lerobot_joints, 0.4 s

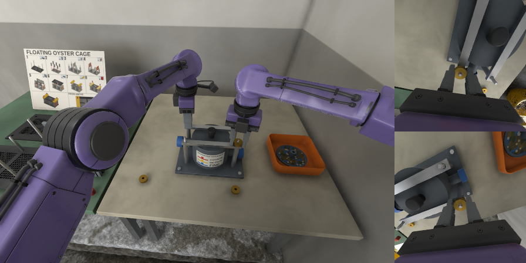R joints 120 30 67 87 -32 -102 -81, 538 -129 142, 0 0 -100, -29 -96 0, 29. L joints 120 -13 23 37 17 -100 146, 635 40 142, 0 0 -100, -100 -2 0, 27. Torso joints 613. Base. Camera 133 1 555, 74 1 -68, 1 -100 0
{"right_j1.pos": 119.8, "right_j2.pos": 30.2, "right_j3.pos": 66.6, "right_j4.pos": 87.2, "right_j5.pos": -32.4, "right_j6.pos": -102.2, "right_j7.pos": -80.9, "right_grip.pos": 31, "left_j1.pos": 119.8, "left_j2.pos": -12.9, "left_j3.pos": 22.6, "left_j4.pos": 37.2, "left_j5.pos": 17.3, "left_j6.pos": -99.8, "left_j7.pos": 145.6, "left_grip.pos": 29, "t1.pos": 613.1, "forward.pos": 0.0, "left.pos": 0.0, "turn_left.pos": 0.0}

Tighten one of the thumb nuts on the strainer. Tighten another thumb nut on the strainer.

{"right_j1.pos": 128.8, "right_j2.pos": 25.3, "right_j3.pos": 53.4, "right_j4.pos": 87.0, "right_j5.pos": -25.9, "right_j6.pos": -92.5, "right_j7.pos": -32.8, "right_grip.pos": 0, "left_j1.pos": 118.2, "left_j2.pos": -10.1, "left_j3.pos": 31.1, "left_j4.pos": 37.1, "left_j5.pos": 8.3, "left_j6.pos": -100.9, "left_j7.pos": 90.5, "left_grip.pos": 0, "t1.pos": 614.4, "forward.pos": 0.0, "left.pos": 0.0, "turn_left.pos": 0.0}
